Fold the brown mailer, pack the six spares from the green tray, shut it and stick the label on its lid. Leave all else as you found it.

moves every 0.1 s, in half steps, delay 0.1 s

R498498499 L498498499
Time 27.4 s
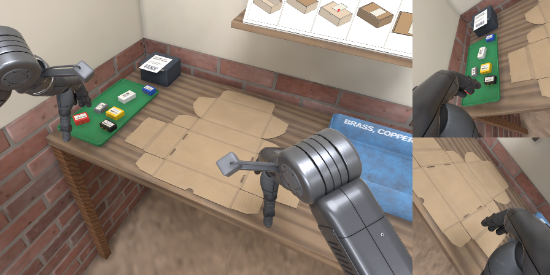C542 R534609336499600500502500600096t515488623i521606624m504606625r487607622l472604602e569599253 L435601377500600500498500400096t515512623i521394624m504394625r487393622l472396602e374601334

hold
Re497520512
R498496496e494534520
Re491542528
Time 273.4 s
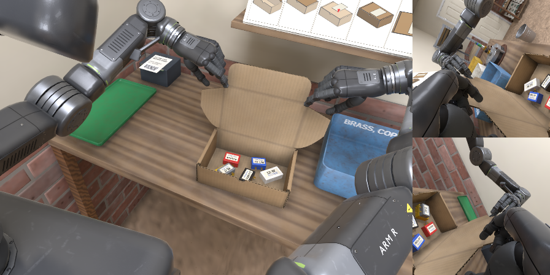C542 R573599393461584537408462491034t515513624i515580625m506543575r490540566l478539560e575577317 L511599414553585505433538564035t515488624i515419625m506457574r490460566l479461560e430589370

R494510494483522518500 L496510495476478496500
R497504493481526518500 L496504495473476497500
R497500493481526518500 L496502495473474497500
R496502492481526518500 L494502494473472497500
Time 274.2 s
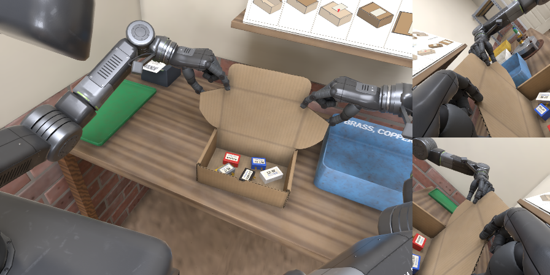C542 R571603392452582531424444533034t513513624i516581625m506543575r490540566l478539560e584588303 L511603412556582495420556521035t513487624i516418626m506457574r490460566l479461560e422606367

R491502489487530520500t504499500 L498504489477470492500t504500500i499501500
R491502489488530521500t505499500i499500500 L498504489478468490500t505501500e469544482
R489502491490530522500 L499504487479468488500i498502499e460536485
R489504491492530523500i499500500 L499504487480470487500t505501500e456532487
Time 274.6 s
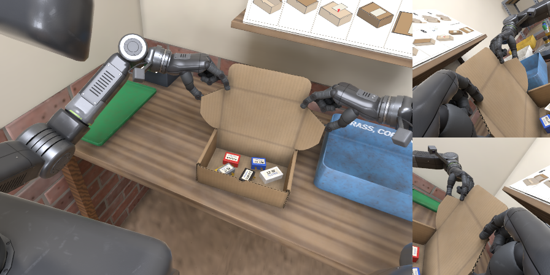C542 R570603390448579533441439553034t513514624i515581625m506543575r490540566l478539560e588592291 L511603410562579494421561494033t513486624i516419626m506457574r490460566l479461560e416615363

R487504491494530523500t505498501 L501506488481470485500e460530485
R488504492497530522500 L501506488482470483500t505502501e470534480
R488502492499530523500e505520446 L502506487483470482500t504503501
R487504494500532524500e501528448 L504506486486470481500i499498501
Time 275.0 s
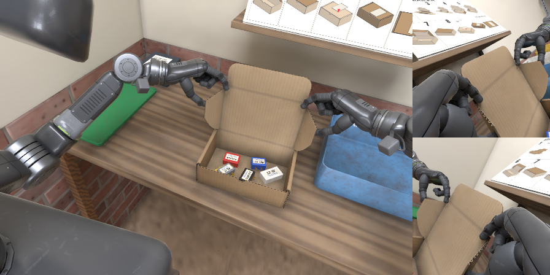C542 R568604388444572541464434566033t515513624i515580625m506543575r490540566l478539560e591595280 L512604408570571498431566470032t515486624i515421625m506457574r490460566l479461560e408622360

R484504494503532524500t503498500e499530451 L506504487487470479500
R484504494506530523500i499501500e497530455 L506504487490470479500i500498501e505548460
R485504497507530522500e492534461 L508504488493468478500e512546457
R484504499510530521500t502499500i500501500e487540465 L509504489494468477500t502501500e526548447
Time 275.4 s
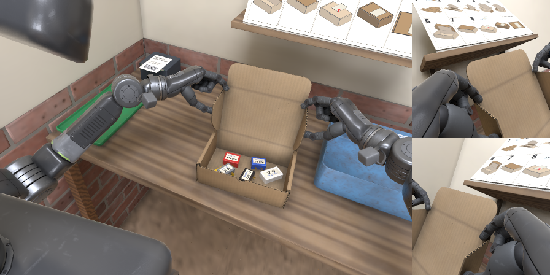C542 R566605388443561555491429570035t516512625i515580625m506543575r490540566l478539560e591600269 L513605406579561508450571451034t516488625i514420626m506457574r490460566l479461560e407631353

R482504498510530521500e482546469 L509502489495470475500t501501500
R485504497511528519500t501500500e481548475 L508502491497472479500i501499500
R489500498507520512500e486536486 L504502493497480486500t501500500
R496498499503506502500e492516497 L501500498499492497500
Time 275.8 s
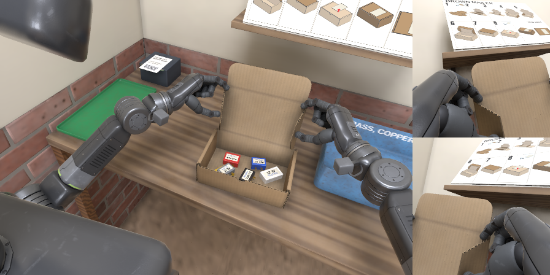C542 R564605388448549570516425564036t516512625i515581625m506543575r490540566l478539560e588608263 L515605405584549523473575440036t516489625i515419626m506457574r490460566l479461560e415642340

R501494503498490492500t500501500e499498512 L497496505503510509500t501499500
R507492504494476484500e502494526 L493496507505524518500t500499500i500501500
R509494504490470479500 L489496509507530522500
R511494502491468477500t500502500 L489494509506532523500
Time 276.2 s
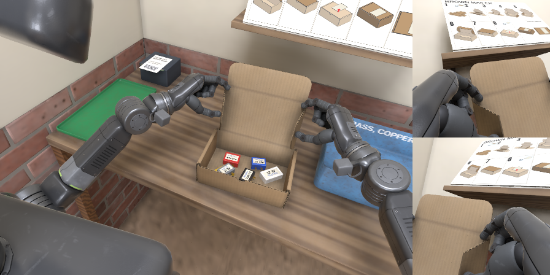C542 R564605388446551567510425566036t516511625i515581625m506543575r490540566l478539560e588609264 L515605405583552520467575442036t516488625i515419626m506457574r490460566l479461560e411639344

R512492501492468476500 L489492509507532522500t500499499
R510492499494468477500t499502500 L490492508509532523500t500498499
R509490501497470476500 L490492508513532521500
R507492500501470477500 L491490506515530517500t500498500
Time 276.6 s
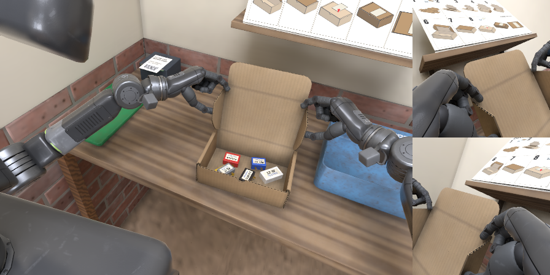C542 R567605388442564551482430569035t516512625i515581625m506543575r490540566l478539560e589606274 L513605407576564505444570456035t516488624i515419626m506457574r490460566l479461560e400622360

R507490500504470476500 L491490506516530516500
R508484498507472478500 L491484503518530512500
R513462494508476481500 L482462502518526509500t499500500
R519438486506482484500t500499500 L473438501514518507500
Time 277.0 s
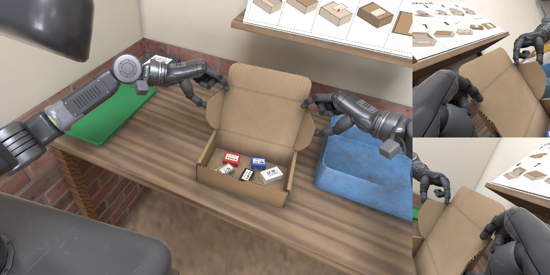C542 R569603388444572540457433561034t515513625i515581625m506543575r490540566l478539560e587603284 L511603408569573498429567478033t516486624i515419626m506457574r490460566l479461560e402614365

R526412479503488488500 L463412502510512507500
R527406477503492492500e507448522 L460406502507508504500t500501500
R519434486e504462515 L473434501503506502500
R506474494501498498500 L488474499
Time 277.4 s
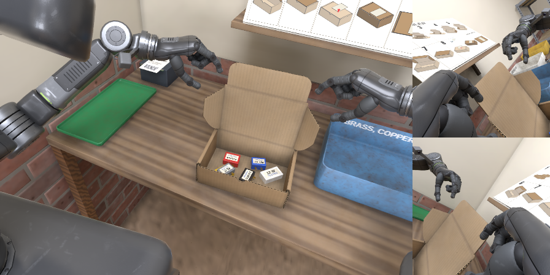C542 R574588385447576537445435553035t515513625i515581625m506543575r490540566l478539560e588595290 L505588409565576497424565491034t515486624i515419626m506457574r490460566l479461560e401604369

hold
hold
hold
Lt500501501i500498500
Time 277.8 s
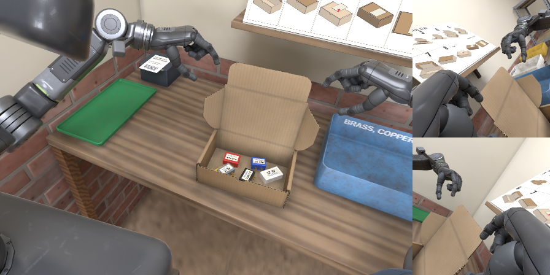C542 R576585384447576537445436553035t515512625i515581625m506543575r490540566l478539560e588593291 L504585409564576496424564492034t515487624i515419626m506457574r490460566l479461560e401602370

Lt500506501i501492500m499499511r500501505l500500501
Lt500515501i503484500m498488532r499498527l501503512
Lt500521499i505479499m498461547r497471551l499490537
Lt500519498i505486499m499441538r498444549l494458546
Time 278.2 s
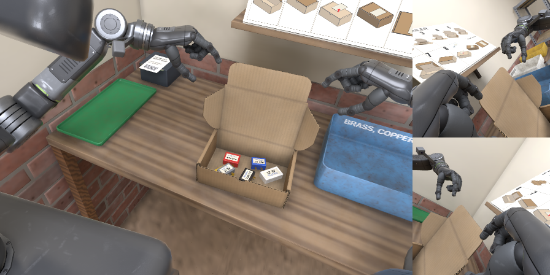C542 R575585384447576537445435553035t515512625i515581625m506543575r490540566l478539560e588593291 L504585409565576496424564492045t515493625i516411626m505456588r490462574l479462563e401602370

Li503491498m500449518r499443528l492437530
Lm500476502r500463506l494448507
Lm500491499r500481498l499472494
Lr500490498l500489495
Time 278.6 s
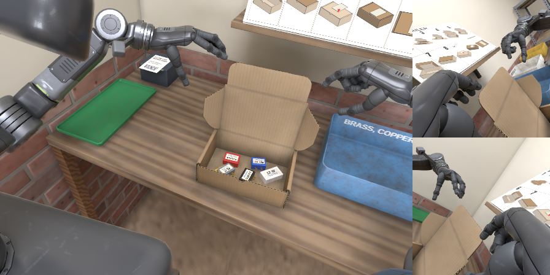C542 R575585384447576537445435553035t515512625i515581625m506543575r490540566l478539560e588593291 L504585409564576496424564492096t515512623i521396625m504397626r488403623l472406607e401602370

Ri501501500
Rt500494501i502507501m499501511r500500503l501500501
Rt500486501i503514501m498510532r499502526l502497513
Rt501483500i505521499m498538547r497527551l499509537
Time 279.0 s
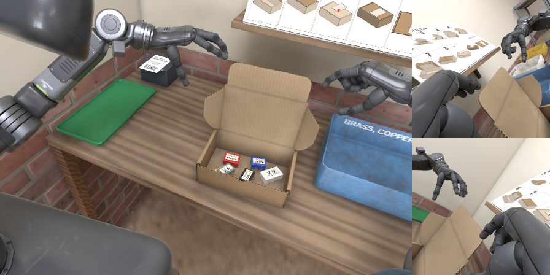C542 R575585384447576537445435553037t515511625i515583626m506543577r490540566l479539560e588593291 L504585409565576496424564492096t515512623i521396625m504394625r488393621l472396603e401602370

Rt500482498i505515499m498559538r495556551l494540546
Ri503509499m500552518r498563528l492567527
Rt500493498i501504499l494555506
Rm500510499l499526494
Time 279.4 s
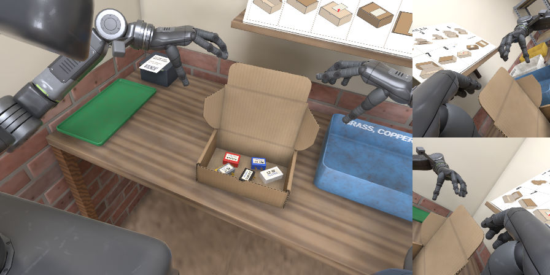C542 R575585384447576537445435553095t515490624i521603625m504596626r486588624l474575610e588593291 L504585409565576496424564492096t515512623i521396625m504394625r488393621l472396603e401602370

Rr501506499l500508496
Rl500504498
Rl500502499 Le514514497
Rl500501500 Le530528491
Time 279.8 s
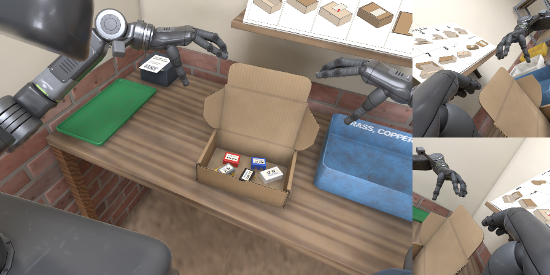C542 R575585384447576537445435553096t515488623i521606624m504606625r487606622l472604603e588593291 L504585409564576496424564492096t515512623i521396625m504394625r488393621l472396603e401602370

Le543536486
Le549534485
Le552532484
Le552528484
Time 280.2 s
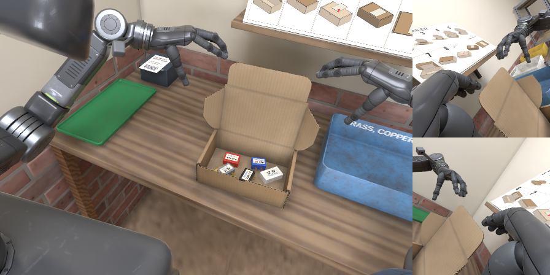C542 R575585384447576537445435553096t515488623i521606624m504606625r488607622l472603603e588593291 L504585409565576496424564492096t515512623i521396625m504394625r488393621l472396603e408608368

Le541518486
hold
hold
hold
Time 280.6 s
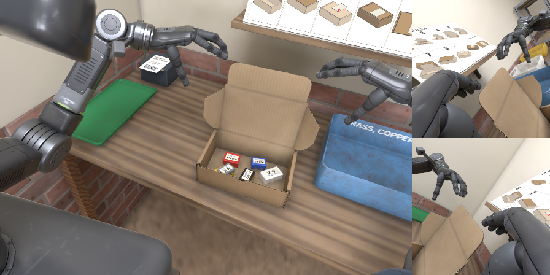C542 R575585384447576537445435553096t515488623i521606624m504606625r488607622l472603603e588593291 L504585409565576496424564492096t515512623i521396625m504394625r488393621l472396603e416612365

hold
hold
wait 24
R479482505492514497500t500509502i500492502m500496500r500496500l500496502 L494508487507502504500t500497501i500504501m500504500r500504500l500503502e486502500
R463468516484528494500t500514502i500487502m500491500r500491500l500492504 L491518474511504509500t500491502i500509501m500509500r500510500l500507504e469502503
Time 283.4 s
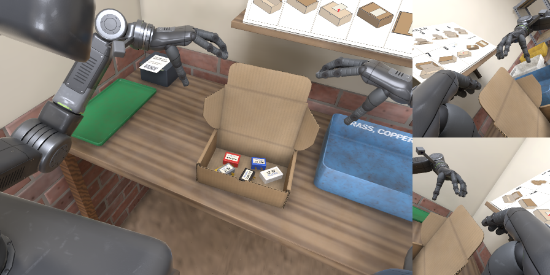C542 R575585384447576537445436553096t515488623i521606624m504606625r488607622l472603603e588593291 L504585409564576496424564492096t515512623i521396625m504394625r488393621l472396603e416612365

R452460518482534491500t500516501i500485501m500488500r500489500l500489505 L487522469514504512500t500489501i500511500m500512500r500512500l500509505e459500504
R453462519482534491500t500511500i500490500m500488500r500489500l500488503 L487520469512504511500t500488501m500512500r500512500l501509504e468502500
R455464520483534493500t500509500i500491500m500488500r500489500l500488502 L490522469512506511500t500490500m500512500r500512500l501511503
R457470521483534493500t500510500i500490500m500488500r500489500l500496500 L490524469512506511500t500490500i500505499m500512500r500512500l500512502
